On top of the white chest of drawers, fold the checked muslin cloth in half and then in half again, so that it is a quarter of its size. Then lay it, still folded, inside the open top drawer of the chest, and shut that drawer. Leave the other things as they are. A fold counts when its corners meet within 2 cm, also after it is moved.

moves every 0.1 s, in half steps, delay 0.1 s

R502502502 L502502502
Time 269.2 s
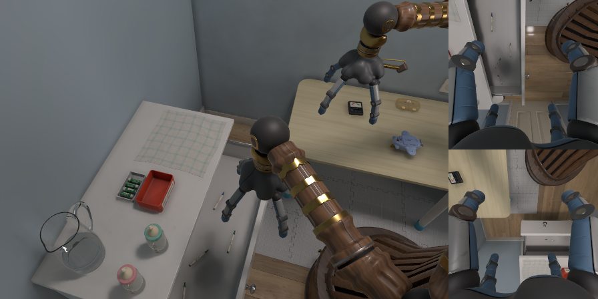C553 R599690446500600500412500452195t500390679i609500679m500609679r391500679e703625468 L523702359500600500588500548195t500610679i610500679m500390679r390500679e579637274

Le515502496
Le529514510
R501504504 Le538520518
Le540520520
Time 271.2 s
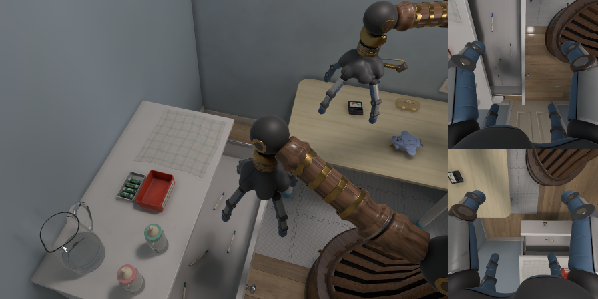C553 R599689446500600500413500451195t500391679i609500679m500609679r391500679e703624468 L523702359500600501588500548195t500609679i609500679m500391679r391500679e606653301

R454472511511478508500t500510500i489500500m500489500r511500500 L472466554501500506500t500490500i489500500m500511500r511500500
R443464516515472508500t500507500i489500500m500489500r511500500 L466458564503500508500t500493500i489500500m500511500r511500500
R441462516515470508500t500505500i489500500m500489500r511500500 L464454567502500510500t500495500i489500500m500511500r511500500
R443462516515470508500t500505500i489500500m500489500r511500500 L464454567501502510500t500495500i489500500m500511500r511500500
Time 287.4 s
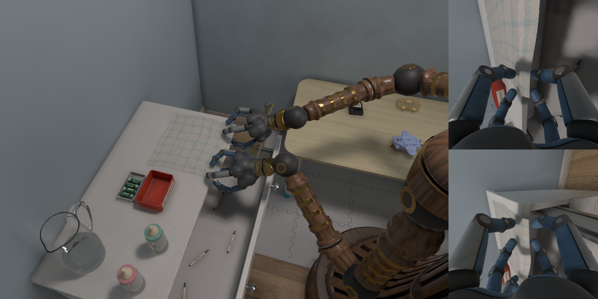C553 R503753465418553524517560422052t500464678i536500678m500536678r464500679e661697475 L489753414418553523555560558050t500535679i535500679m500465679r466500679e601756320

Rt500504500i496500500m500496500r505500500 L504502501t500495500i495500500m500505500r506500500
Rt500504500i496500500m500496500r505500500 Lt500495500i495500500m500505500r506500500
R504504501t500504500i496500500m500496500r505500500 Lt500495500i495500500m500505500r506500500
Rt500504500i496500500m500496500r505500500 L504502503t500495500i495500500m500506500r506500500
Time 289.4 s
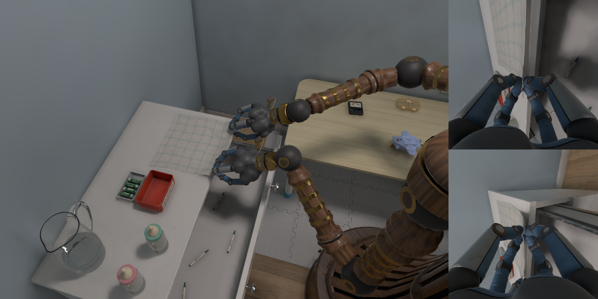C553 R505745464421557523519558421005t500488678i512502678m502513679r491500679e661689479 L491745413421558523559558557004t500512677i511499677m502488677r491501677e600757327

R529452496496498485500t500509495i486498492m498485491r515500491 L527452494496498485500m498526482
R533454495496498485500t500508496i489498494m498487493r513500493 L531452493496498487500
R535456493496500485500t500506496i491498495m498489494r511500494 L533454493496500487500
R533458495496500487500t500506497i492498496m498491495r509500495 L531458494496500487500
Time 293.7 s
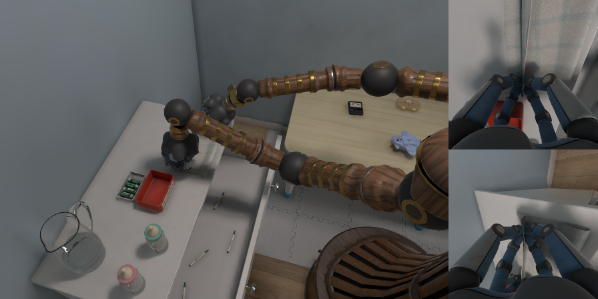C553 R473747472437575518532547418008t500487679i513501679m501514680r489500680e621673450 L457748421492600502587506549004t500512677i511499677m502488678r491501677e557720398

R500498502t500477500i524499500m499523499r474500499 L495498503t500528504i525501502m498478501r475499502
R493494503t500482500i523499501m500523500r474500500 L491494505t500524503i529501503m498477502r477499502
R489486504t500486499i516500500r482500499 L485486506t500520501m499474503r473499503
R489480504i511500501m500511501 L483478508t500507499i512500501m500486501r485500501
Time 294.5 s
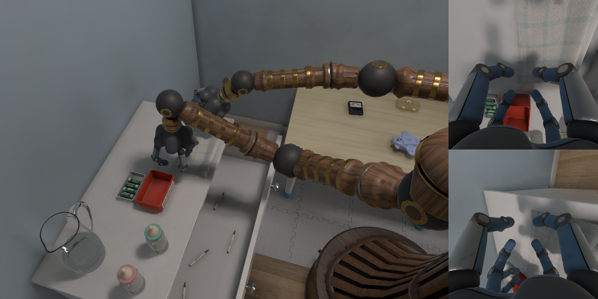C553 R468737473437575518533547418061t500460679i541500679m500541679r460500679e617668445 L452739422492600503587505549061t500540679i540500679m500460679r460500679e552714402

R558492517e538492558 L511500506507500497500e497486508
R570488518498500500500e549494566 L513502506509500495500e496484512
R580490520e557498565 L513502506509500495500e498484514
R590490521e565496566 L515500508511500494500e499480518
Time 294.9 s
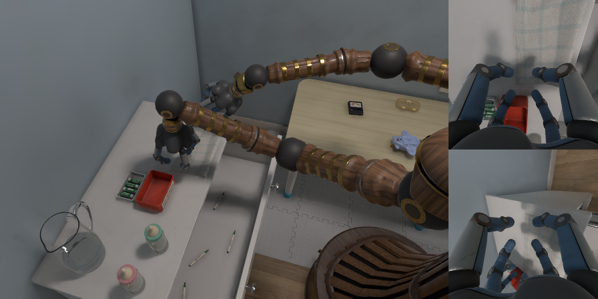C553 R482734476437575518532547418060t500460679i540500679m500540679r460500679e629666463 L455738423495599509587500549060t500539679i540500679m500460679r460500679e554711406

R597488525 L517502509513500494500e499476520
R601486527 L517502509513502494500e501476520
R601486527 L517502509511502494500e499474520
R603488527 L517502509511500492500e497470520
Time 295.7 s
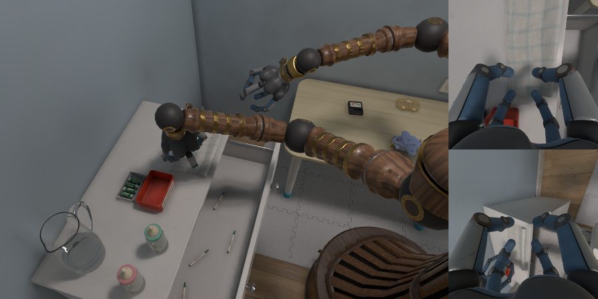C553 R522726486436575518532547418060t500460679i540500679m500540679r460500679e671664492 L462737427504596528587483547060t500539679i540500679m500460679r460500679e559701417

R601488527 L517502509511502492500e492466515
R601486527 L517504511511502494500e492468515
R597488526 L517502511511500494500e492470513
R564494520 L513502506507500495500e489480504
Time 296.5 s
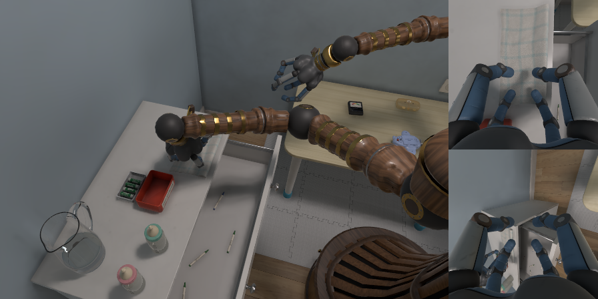C553 R553721493437575518532546418060t500460679i540500679m500540679r460500679e701661500 L468737429512591541585470543060t500539679i540500679m500460679r460500679e561692423

hold
hold
R501502504 L503500505
R501502504 L503500505
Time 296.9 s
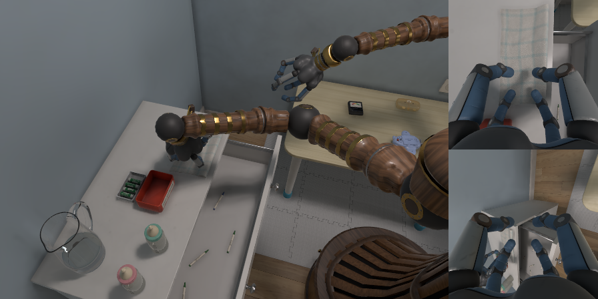C553 R553721493437576518532546417060t500460679i540500679m500540679r460500679e701661500 L468737429512591541585470543060t500539679i540500679m500460679r460500679e561692423

hold
R502504502
hold
L501502504
L507502521e497478510
L514504544e509460524
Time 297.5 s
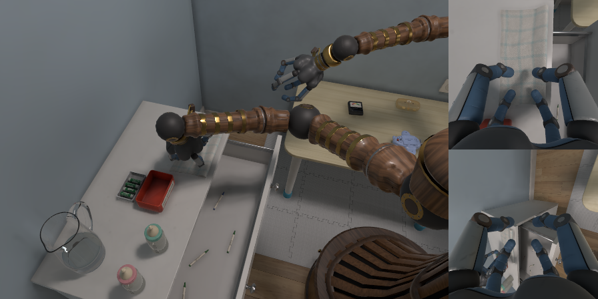C553 R553721493437576518532546417060t500460679i540500679m500540679r460500679e701661500 L468737430512591541585470543060t500539679i540500679m500460679r460500679e561692423

L522504570e519444533
L527506589e525430538
L530506597e530440533
L530508597
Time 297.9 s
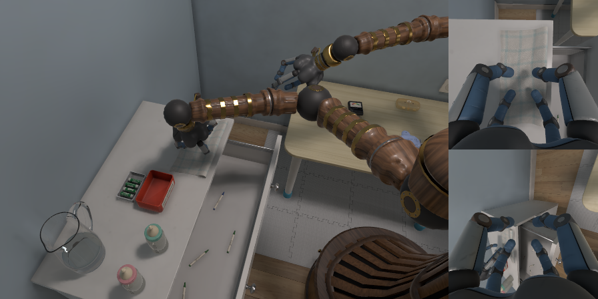C553 R553721493437576518532546417060t500460679i540500679m500540679r460500679e701661500 L473737446512590541585469542059t500539679i540500679m500460679r460500679e568680431

L530510597
L528510595
L523522578
L518536557
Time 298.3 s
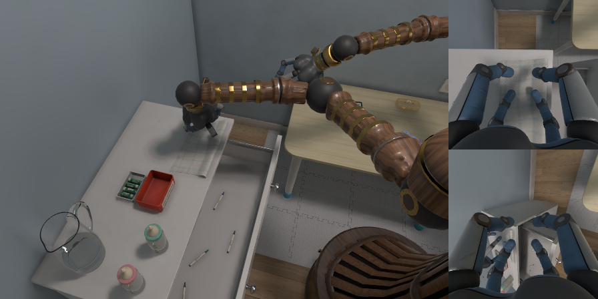C553 R553721493437576518532546417060t500460679i540500679m500540679r460500679e701661500 L478739464512591540585470543059t500539679i540500679m500460679r460500679e575675435

L509538532
L502530514
L491516509502494500500
L478506509502484500500
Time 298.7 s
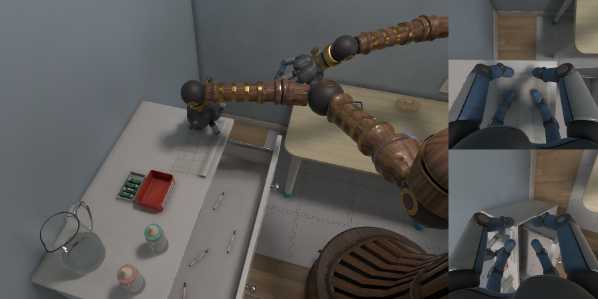C553 R553721493437576518532546417060t500460679i540500679m500540679r460500679e701661500 L480746473512591541585470543059t500539679i540500679m500461679r460500679e577678435

L464504513500474502500m500499500
L451504517500468502500
L443504516500464500500m500498500r500499500
L442504512500462500500
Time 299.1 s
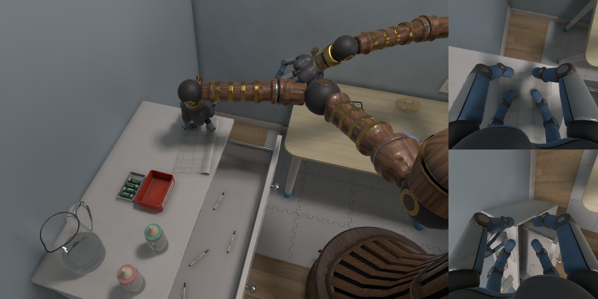C553 R553721493437576518532546417060t500460679i540500679m500540679r460500679e701661500 L471746476503591542574470560058t500539679i540500679m500461679r460501679e574677434

L443504506500462502500
L443504502500464502500
L444504498502464502500
L442504495502464502500m500498501
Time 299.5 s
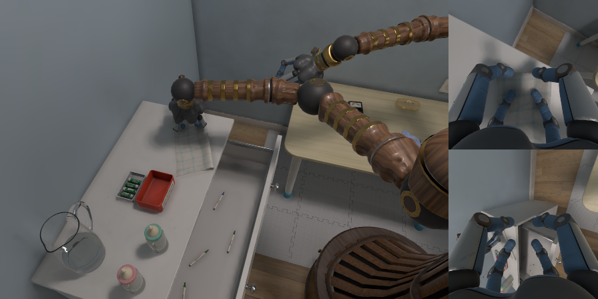C553 R553721493437576518532546417060t500460679i540500679m500540679r460500679e701661500 L457746476491591541554470578059t500539679i540500679m500461678r461500679e568675433

L443504490500464502500
L445504486500464502500
L448504482500462502500m499497501
L446504480500462502500r499499500
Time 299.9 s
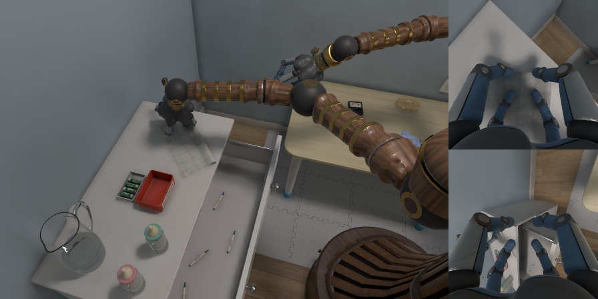C553 R553721493437576518532546417060t500460679i540500679m500540679r460500679e701661500 L445746473480591537531470590059t500539679i540500679m500461678r461500679e563674431

L449504476500464502500
L452504471500464502500e466496487
L454504467500464502500r499499501e470494487
L457504465500464502500
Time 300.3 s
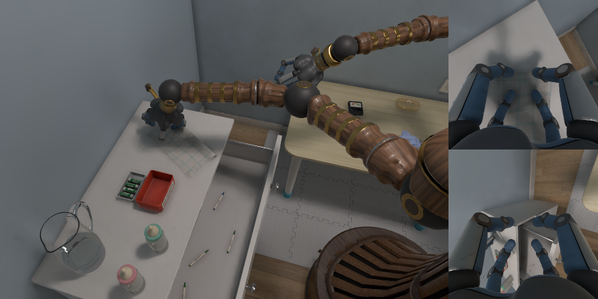C553 R553721493437576518532546417060t500460679i540500679m500540679r460500679e701661500 L434746467472591531507470595059t500539679i540500679m500461678r460500678e558673429

L459504462500464502500
L461506460500464502500m500497501
L466506457500464500500
L468506455500464500500
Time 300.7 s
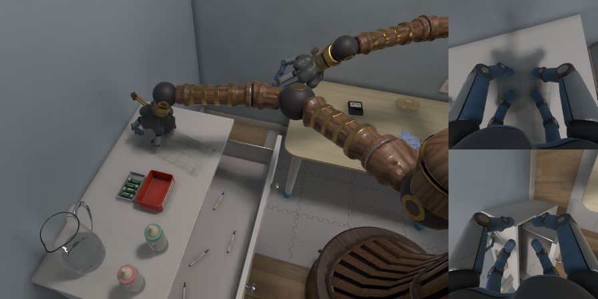C553 R553721493437576518532546417060t500460679i540500679m500540679r460500679e701661500 L424746457463591520477470593059t500539679i540500679m500460679r461500679e553673426

L476506460500468502500
L485502467498476502500
L497484479498488500500
L512464490500496500500m500498501e505478509
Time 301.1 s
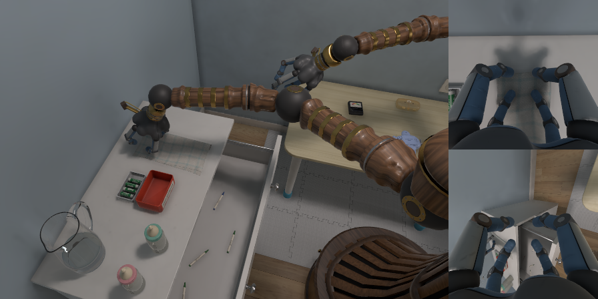C553 R553721493437576518532546417060t500460679i540500679m500540679r460500679e701661500 L419745448460591512458470586061t500539679i540500679m500459679r460499679e551674425

L544460490m500501500r500501500
L575472485
L592488479m500502499
L594498478
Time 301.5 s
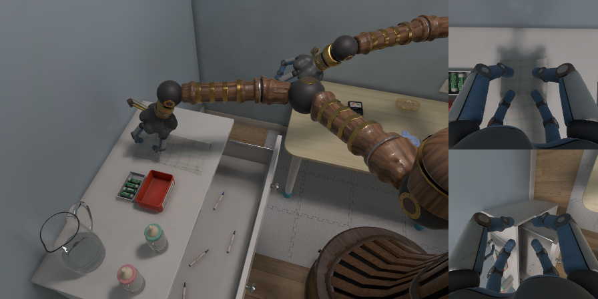C553 R553721493437576518532546417060t500460679i540500679m500540679r460500679e701661500 L430738444459590513458469585061t500539679i540500679m500459679r460500679e561671431

L592506477
L590508477e574512517
L590508477e575506515
L588506479
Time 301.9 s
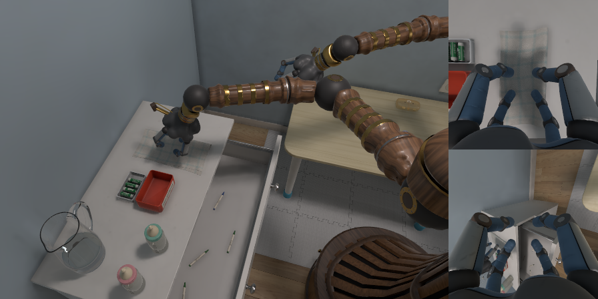C553 R553721493437576518532546417060t500460679i540500679m500540679r460500679e701661500 L450738439459590513458469585060t500539679i540500679m500460679r460500679e582675437

L558506488
L523504497
hold
hold
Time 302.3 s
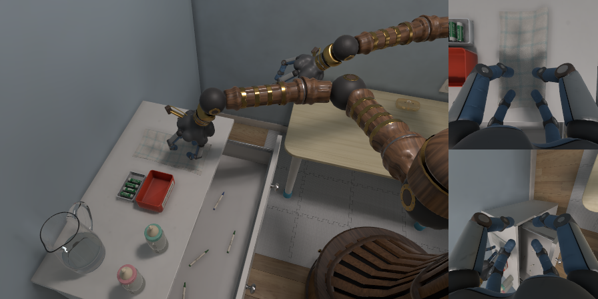C553 R553721493437576518532546417060t500460679i540500679m500540679r460500679e701661500 L460738436459590512458469585060t500539679i540500679m500460679r460500679e594676438

L499504504498500500500
L502502502
L493502505
L474502510
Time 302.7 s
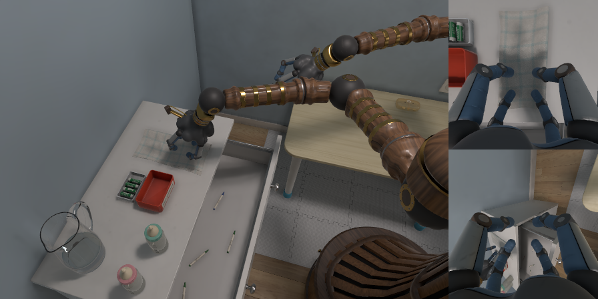C553 R553721493437576518532546417060t500460679i540500679m500540679r460500679e701661500 L460738436460591512458470586060t500539679i540500679m500460679r460500679e593676438

L449504517
L426506523
L413506528
L409504529
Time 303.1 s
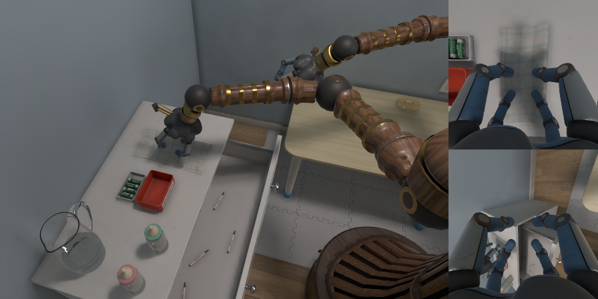C553 R553721493437576518532546418060t500460679i540500679m500540679r460500679e701661500 L447739440460591511457471586060t500539679i540500679m500460679r460500679e583675437

L411504529
L413506528e400486465
L422514525e409488462
L438526521
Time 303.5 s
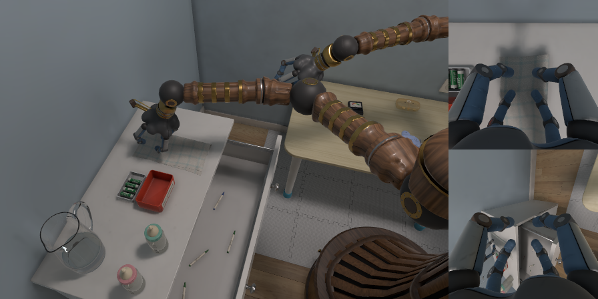C553 R553721493437576518532546417060t500460679i540500679m500540679r460500679e701661500 L427740445460591511457471586060t500539679i540500679m500460679r460500679e562673431

L461534515
L482530510
L495520503
L500508498
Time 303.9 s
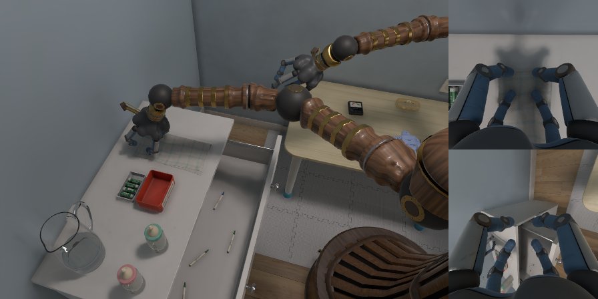C553 R553721493437576518532546417060t500460679i540500679m500540679r460500679e701661500 L419746447460591511457471586060t500539679i540500679m500460679r460500679e552673425

L499504494
L497506493
L495506491
L498504490r499499500
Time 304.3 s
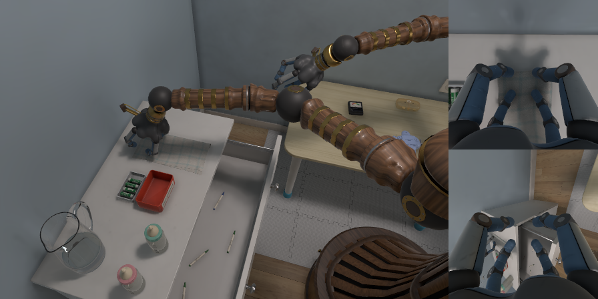C553 R553721493437576518532546417060t500460679i540500679m500540679r460500679e701661500 L419746446460591512458470585059t500539679i540500679m500461678r461501679e551674425

L499504492
Lr499498500
L500504500m500499501
hold
hold
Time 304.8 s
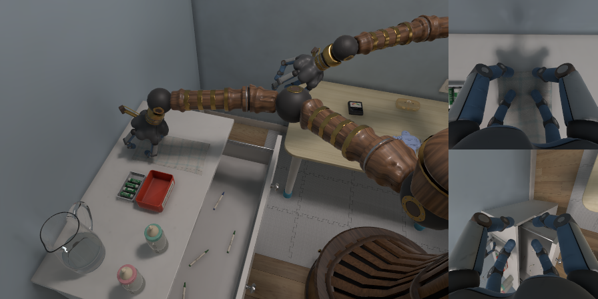C553 R553721493437576518532546417060t500460679i540500679m500540679r460500679e701661500 L418746444460591512457470585059t500539679i540500679m500461678r461500679e551674425

hold
L502492502
L506480503498500500500
L534472503493500493500
L568474502488500484500r500501500e520478517
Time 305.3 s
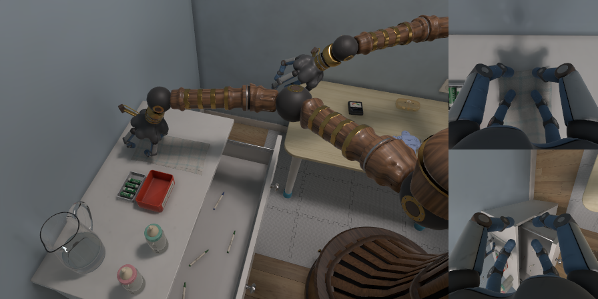C553 R553721493437576518532546417060t500460679i540500679m500540679r460500679e701661500 L419744444460591511457471586060t500539679i540500679m500460679r460499679e552673425

L591484501483502479500e529480521
L603494499479502475500
L607498500478500472500
L605500499478500472500
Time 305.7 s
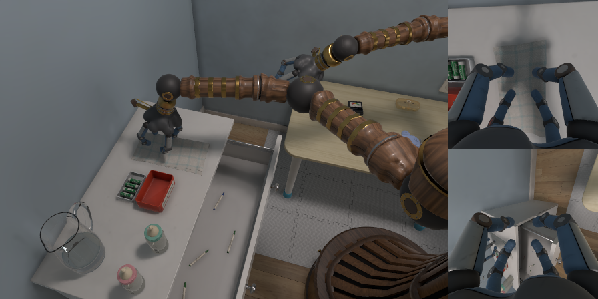C553 R553721493437576518532546417060t500460679i540500679m500540679r460500679e701661500 L434740443471596503456484588060t500539679i540500679m500460679r460500679e561670431

L605504499477500474500e527496512
L601508501479500475500e527496510
L585520500487500482500
L561532497493500491500
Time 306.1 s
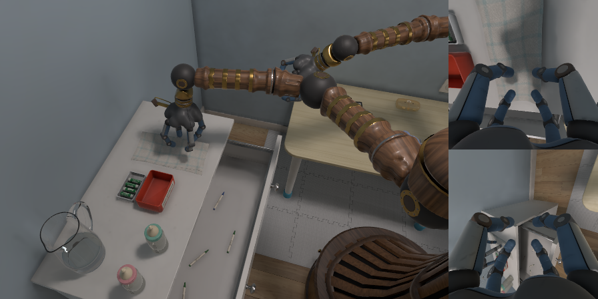C553 R553721493437576518532546418060t500460679i540500679m500540679r460500679e701661500 L460740442491599487455508589060t500539679i540500679m500460679r460500679e571670435

L535534499
L512528502
L502516500
hold
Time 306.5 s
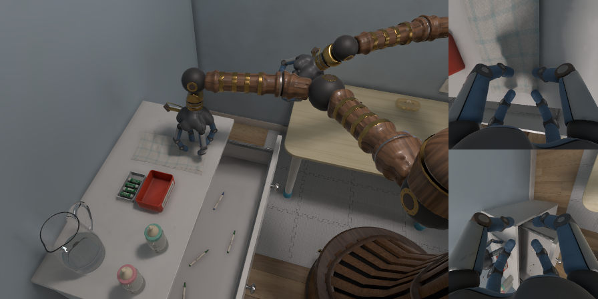C553 R553721493437576518532546417060t500460679i540500679m500540679r460500679e701661500 L469746441494599484456512589060t500539679i540500679m500460679r460500679e577674436

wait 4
L500504502
hold
L500504502
hold
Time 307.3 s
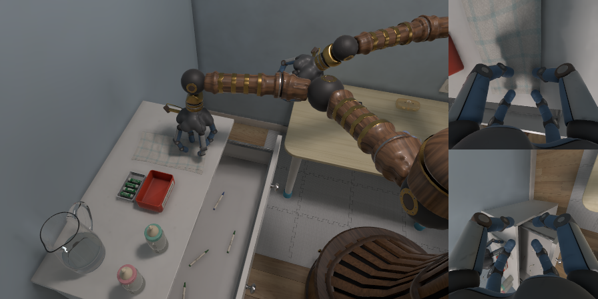C553 R553721493437576518532546417060t500460679i540500679m500540679r460500679e701661500 L469746441495599484456512589060t500539679i540500679m500460679r460500679e576674436

hold
L500504502
L500506502
L500506498
L499504494
L499502494
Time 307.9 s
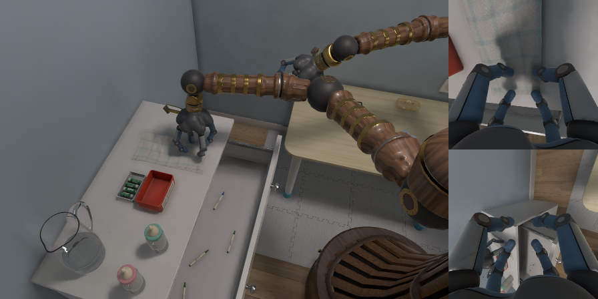C553 R553721493437576518532546417060t500460679i540500679m500540679r460500679e701661500 L469747441495599484456512589060t500539679i540500679m500460679r460500679e576675435

L499502494
L499502494
L499502496
hold
